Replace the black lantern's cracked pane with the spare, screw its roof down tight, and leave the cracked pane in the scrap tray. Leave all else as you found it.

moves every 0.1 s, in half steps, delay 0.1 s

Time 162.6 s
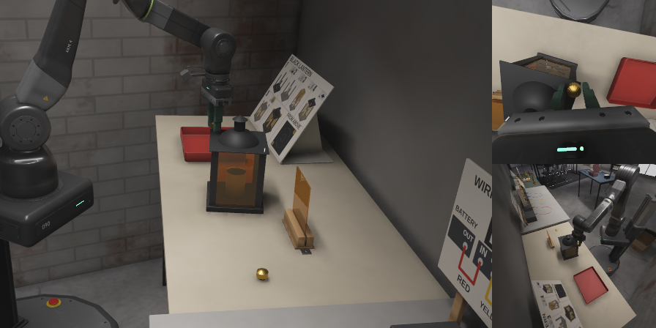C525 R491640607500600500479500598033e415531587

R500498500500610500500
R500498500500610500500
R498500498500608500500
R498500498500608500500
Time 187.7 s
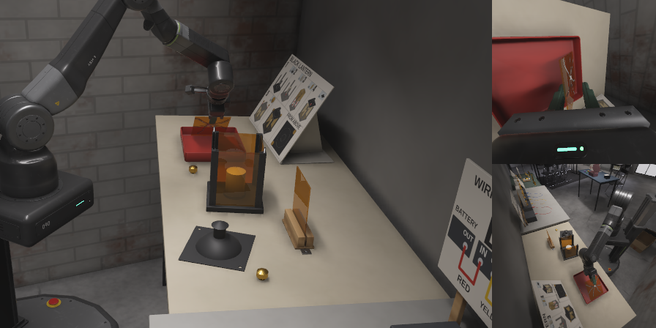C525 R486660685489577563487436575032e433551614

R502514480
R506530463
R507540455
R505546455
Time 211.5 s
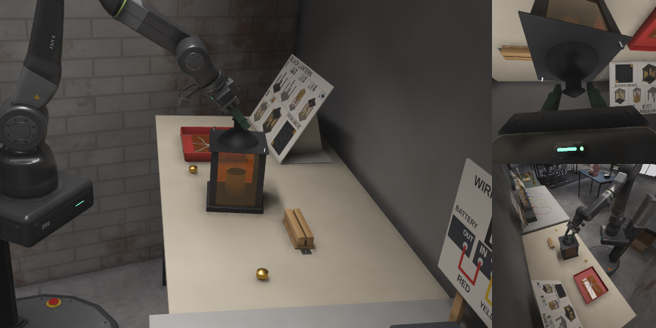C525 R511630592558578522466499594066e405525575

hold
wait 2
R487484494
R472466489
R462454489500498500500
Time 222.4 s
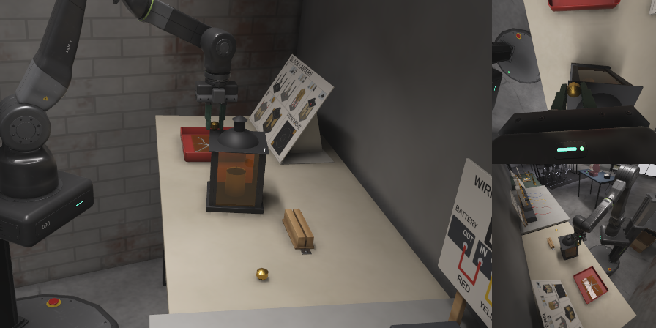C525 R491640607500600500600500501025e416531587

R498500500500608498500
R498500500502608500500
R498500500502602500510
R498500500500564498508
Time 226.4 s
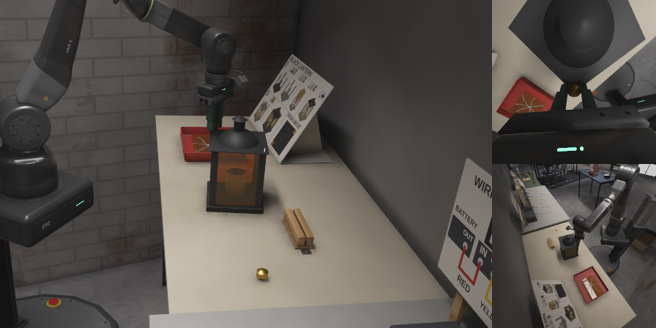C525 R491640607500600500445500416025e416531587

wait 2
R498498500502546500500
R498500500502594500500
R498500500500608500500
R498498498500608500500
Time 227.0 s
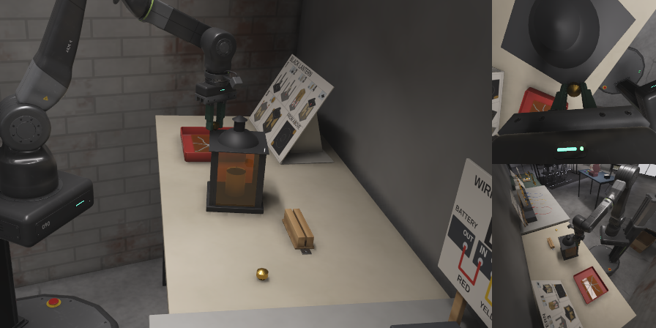C525 R491640607500600500414500449025e416531587

R498498498500608500500
R498500498500610500500
R498500498500610500500
R498500498500610500500
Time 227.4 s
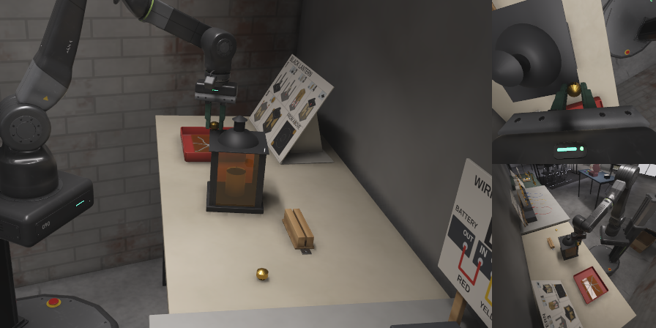C525 R491640607500600500404500530025e416531587

R498500498500610500500
R498498498500608500500
R498498498500608500500
R498500498500610500500
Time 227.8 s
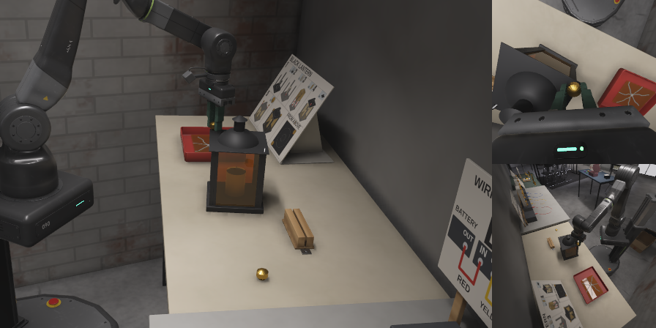C525 R491640607500600500458500591025e416531587

R498500500500610500500
R498500500500610500500
R498500500500608500500
R498498500500608500500
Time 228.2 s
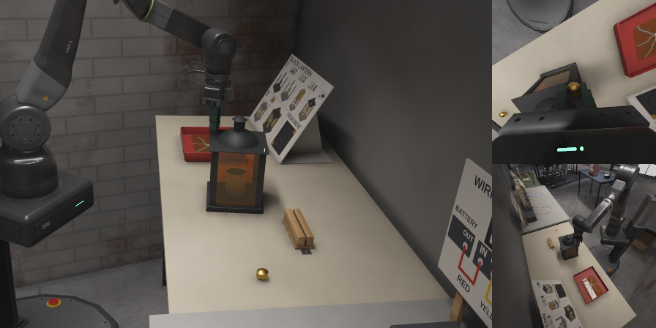C525 R491640607500600500549500587025e416531587

R498498500500610500500
R498500500500610500500
R498500500500608500500
R498500500500608500500
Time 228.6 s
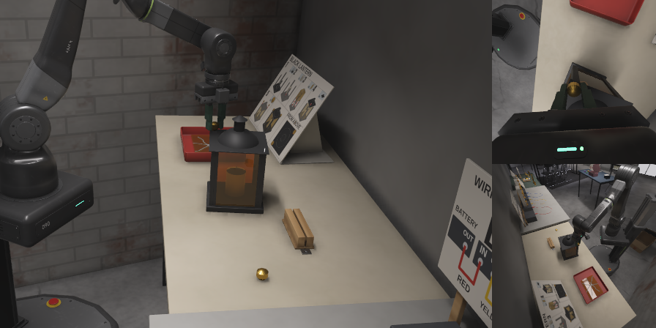C525 R491640607500600500595500532025e416531587

R498500500500610500500
R498498500500610500500
R498498500500610500500
R498498500500602500510
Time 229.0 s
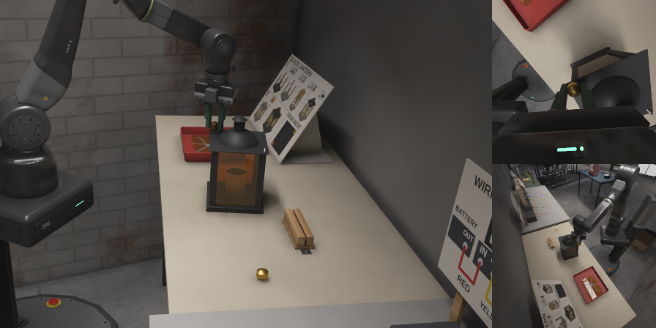C525 R491640607500600500582500442025e416531587

R498498500500562500508
R498498500500520500500
hold
R498500500500492500500
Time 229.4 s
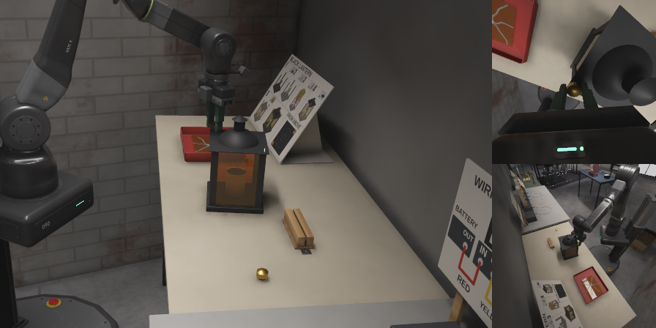C525 R491640607500600500563500422033e416531587

R498500498500454500500
R498498498500412500500
R500498498500394500500
R500498498500392500500
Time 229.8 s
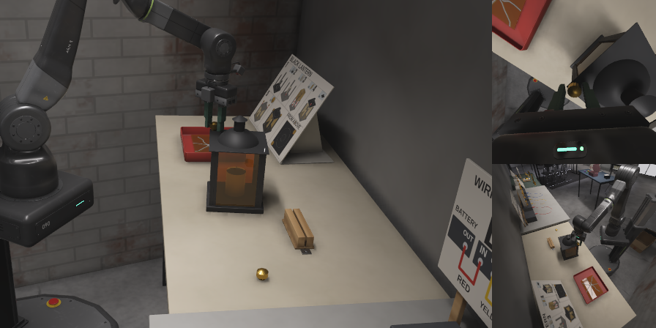C525 R491640607500600500590500457033e416531588

R498498498500390500500
R498498498500390500500
R498498498500392500500
R498500498500392500500
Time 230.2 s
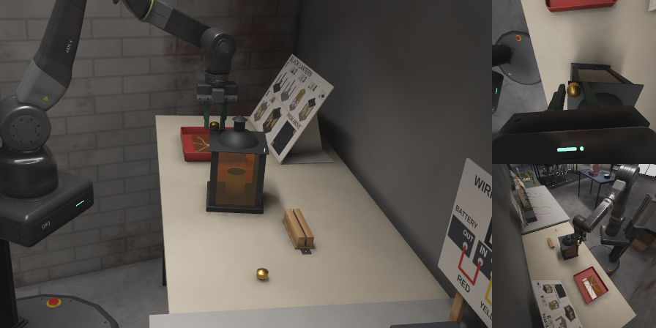C525 R491640607500600500592500539033e416531587

R498500498500390500500
R498498498500390500500
R498498498500390500500
R498498498500392500500
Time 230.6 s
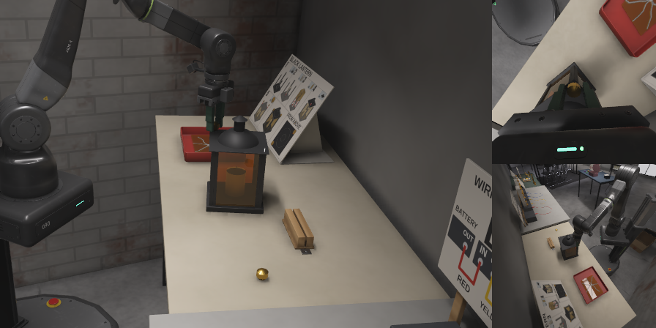C525 R491640607500600500533500594033e416531587

R498498498500392500500
R500498498500390500500
R500498498500390500500
R498500498500392500500
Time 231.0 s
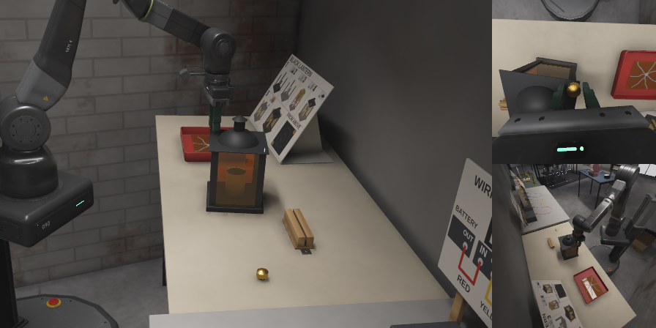C525 R491640607500600500452500588033e416531587

R498500498500392500500
R498498498500390500500
R498498498500390500500
R498498498500392498500
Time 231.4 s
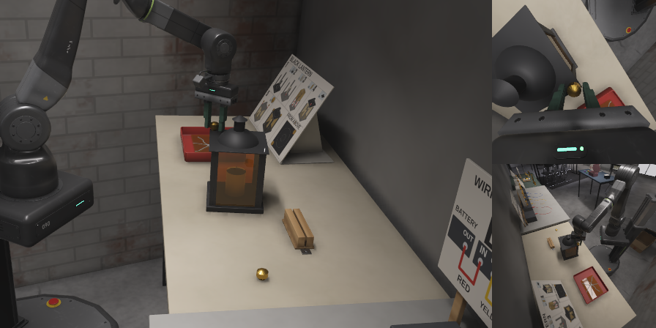C525 R491640607500600500403500523033e416531587

R498498498500392498500
R498498500500390500500
R498500500500390500500
R498500498500398500500
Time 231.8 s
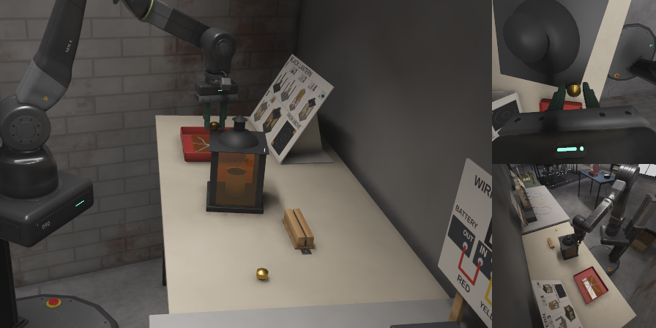C525 R491640607500600500418500443033e416531587

R498498498500438500500
R498498498500480500500
hold
R498498498500500498467
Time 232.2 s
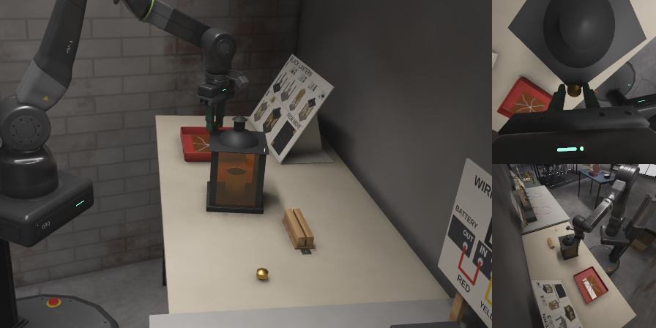C525 R491640607500600500445500416033e416531587

hold
hold
hold
hold
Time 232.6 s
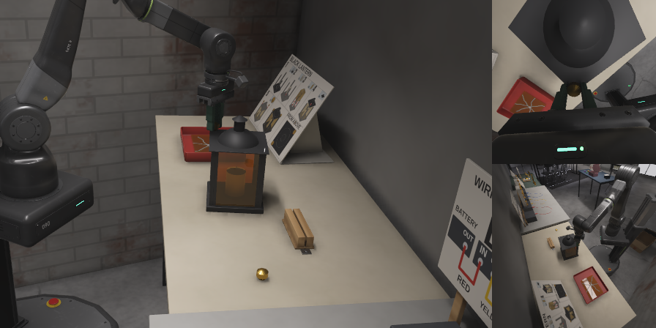C525 R491640607500600500445500416025e416531587

hold
R500500498500546500500
R500500498500594500500
R500500498502608500500
R498500498502608500500
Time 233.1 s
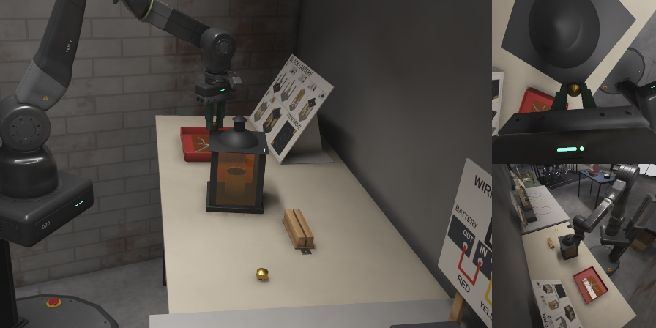C525 R491640607500600500409500458025e416531587

R498500498500610500500
R498500498500610500500
R498500498500608500500
R498500498500608500500
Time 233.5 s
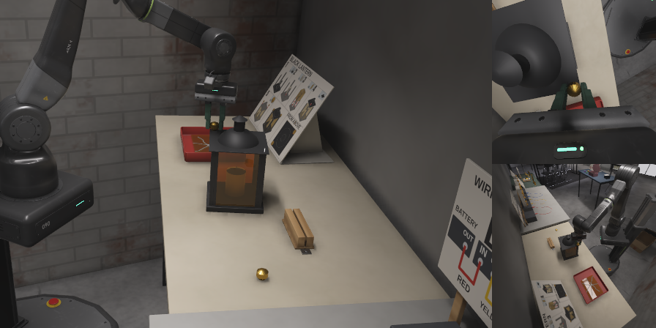C525 R491640607500600500404500530025e416531587

R498500498500610500500
R498500498500610500500
R498500498500610500500
R498500498500610500500
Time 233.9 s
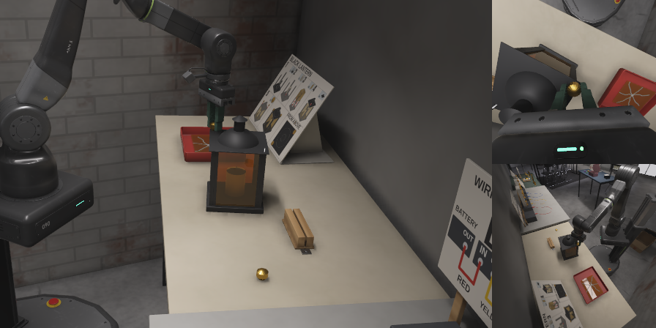C525 R491640607500600500458500591025e416531587

R496500499500608500500
R496500500500608500500
R496500500500610500500
R496500500500610500500
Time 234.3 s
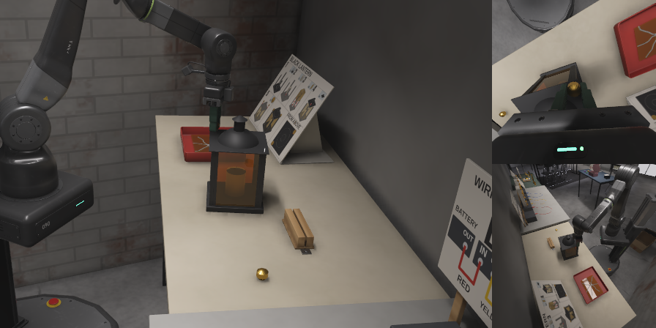C525 R491640607500600500539500592025e416531587

R498500500500608500500
R498500500500608500500
R498500500500610500500
R498500500500610500500
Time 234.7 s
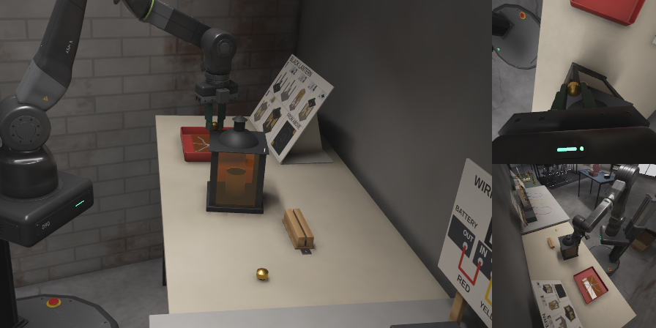C525 R491640607500600500595500533025e416531587

R498500500500610500500
R498500500500610500500
R498500500500608500500
R498500500500600500510
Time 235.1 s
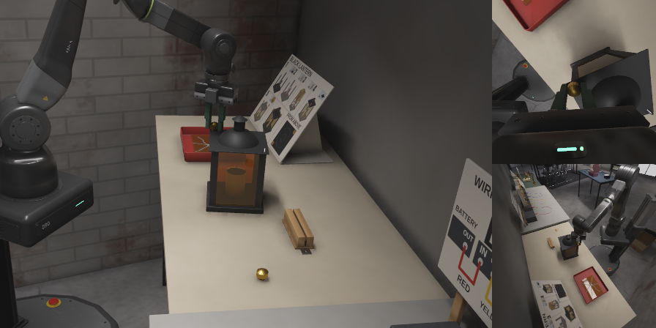C525 R491640607500600500587500451025e416531587

R498500500500564500508
hold
hold
hold
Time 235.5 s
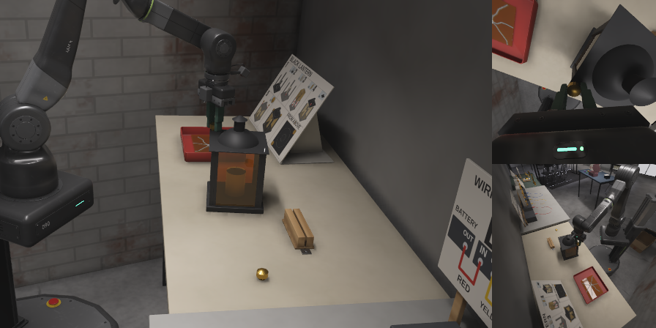C525 R491640607500600500562500422025e416531587

hold
hold
hold
R500498498500492500500
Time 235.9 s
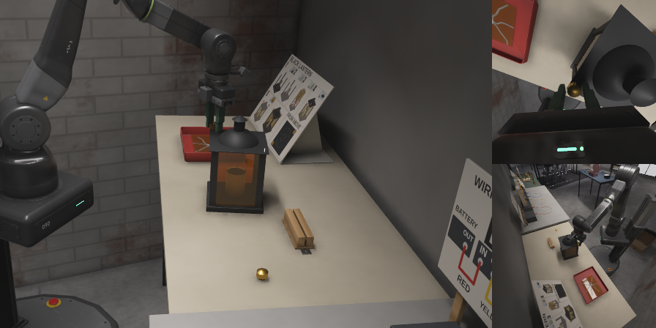C525 R491641607500600500563500422033e416531587

R500498498500454500500
R498498498500412498500
R498498498500394498500
R498498498500392500500
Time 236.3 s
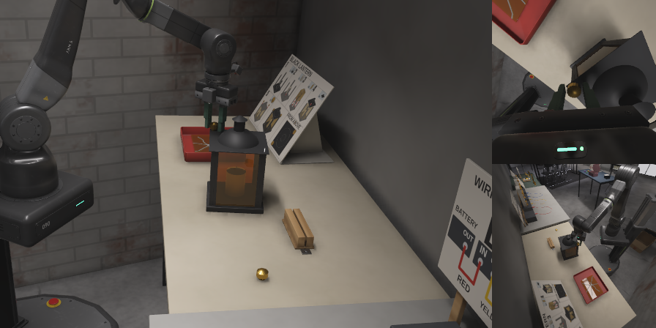C525 R491640607500600500594500467033e416531587

R498498500500392500500
R498498498500390500500
R498498498500390500500
R498498498500390500500
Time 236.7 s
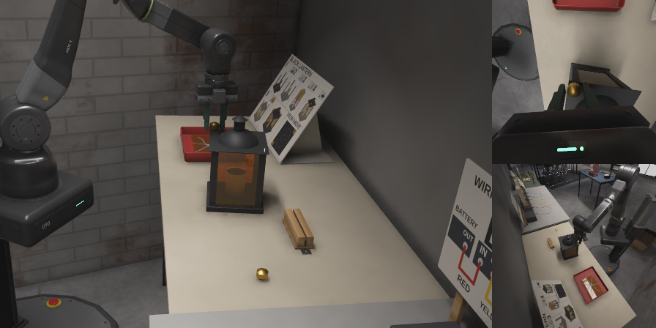C525 R491640607500600500588500548033e416531587

R498498498500390500500
R498500498500392500500
R500500498500392500500
R500498500500390500500
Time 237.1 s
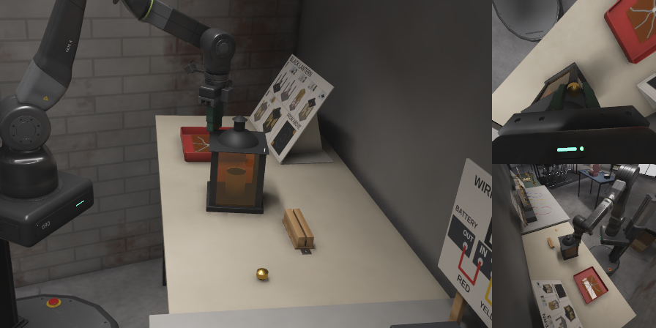C525 R491640607500600500523500597033e416531587

R498498498500390500500
R498498498500392500500
R498498498500392500500
R498500498500390500500
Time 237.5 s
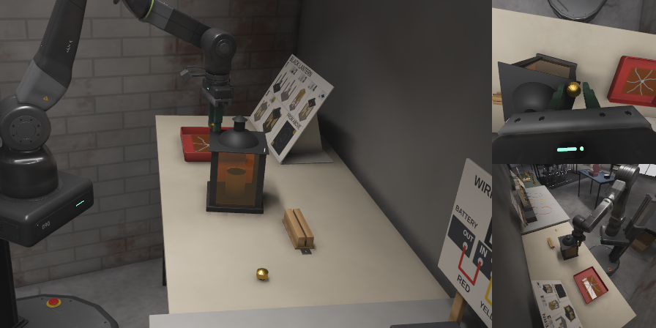C525 R491640607500600500443500582033e416531587

R498500498500390500500
R498498498500392498500
R498498498500392498500
R498498498500390500500
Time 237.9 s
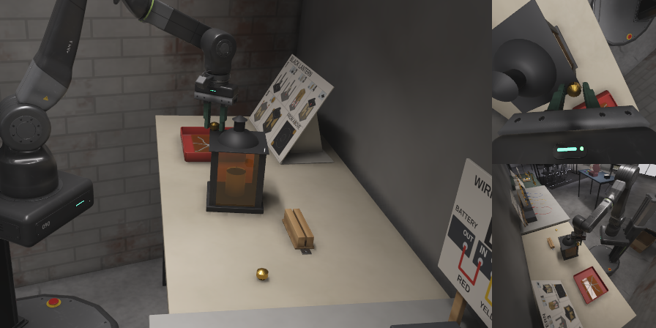C525 R491640607500600500401500513033e416531587

R498498498500390500500
R498498498500398500500
R498498498500438500500
R498500500500480498500
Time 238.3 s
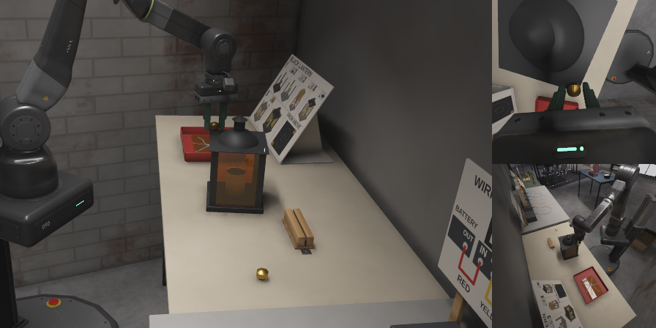C525 R491640607500600500415500447033e416531587

hold
R498498498500500500467
hold
hold
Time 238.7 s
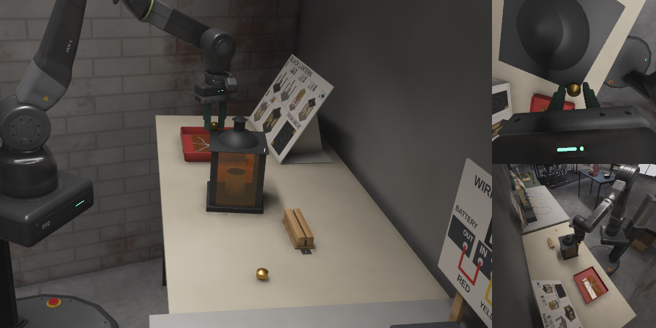C525 R491640607500600500416500446033e416531587

hold
hold
hold
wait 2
R500498498500546500500
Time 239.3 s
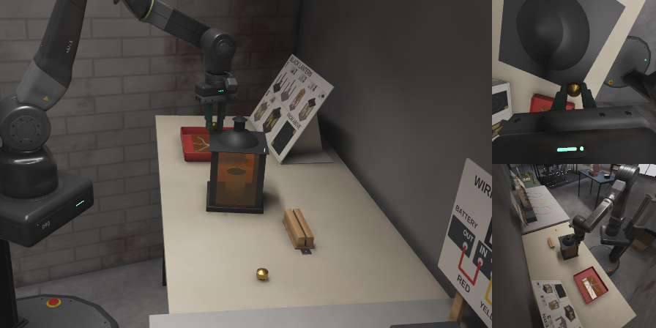C525 R491640607500600500413500450025e416531588

R500498498500594500500
R498498498500608500500
R498498498500608500500
R498498498500610500500
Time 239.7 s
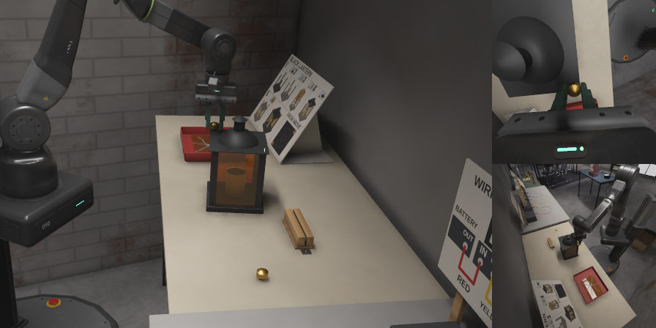C525 R491640607500600500402500519025e416531587

R498498498500610500500
R498498498500610500500
R498498498500610500500
R498498498500608500500
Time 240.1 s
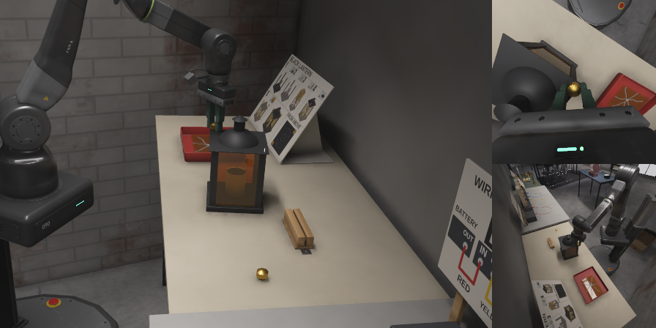C525 R491640607500600500449500586025e416531587

R496498499500608500500
R496498499500610500500
R496498499500610500500
R496498500500610500500
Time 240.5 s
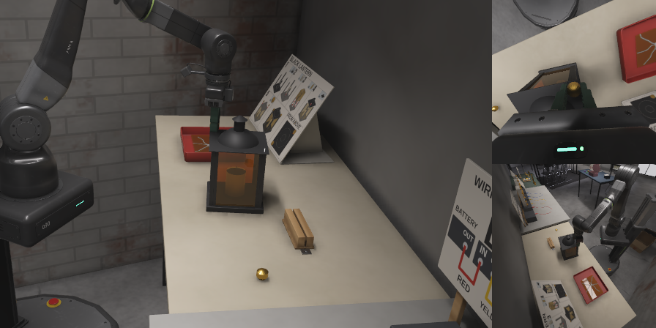C525 R491641607500600500530500596025e416531587

R496498500500608500500
R496498500500608500500
R496498500500610500500
R498498500500610500500
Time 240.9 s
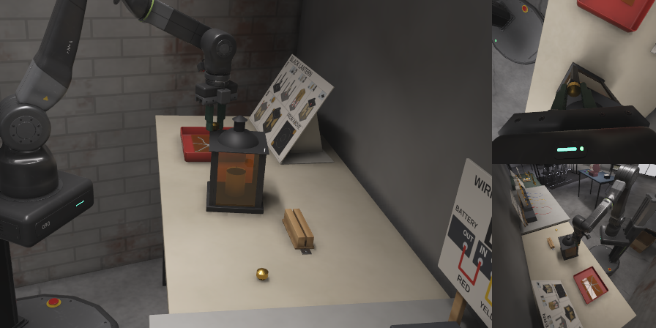C525 R491641607500600500591500542025e416531587

R498498500500610500500
R498498500500610500500
R498498500500610500500
R498498498500610500500
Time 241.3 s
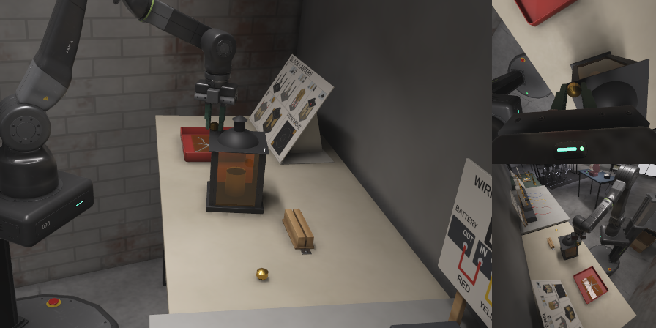C525 R491641607500600500592500462025e416531588

R498498498500604500500
R496496499500566500500
R498494498500524500500
R498492498
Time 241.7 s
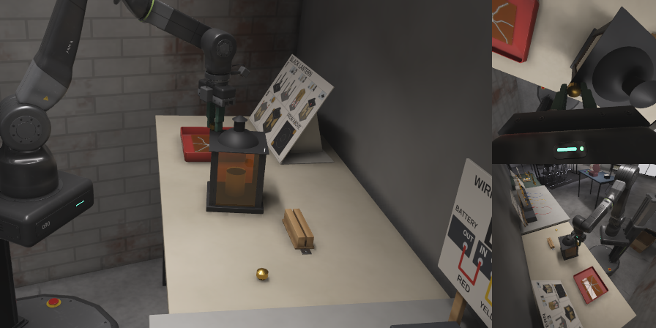C525 R491640607500600500563500422025e416531587

hold
hold
R498492498500500498517
hold
hold
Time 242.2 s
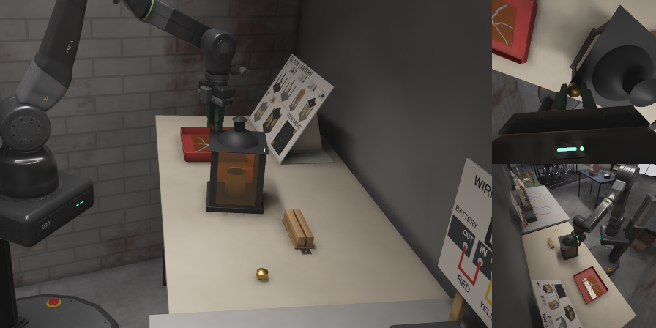C525 R491640607500600500562500422025e416531587

hold
hold
R498502500
hold
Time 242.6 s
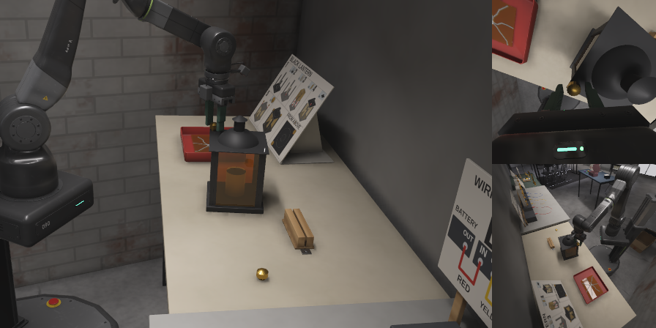C525 R491640607500600500563499422042e415531587

hold
hold
R498474498
R498448496502498500500
R504424485505488491500
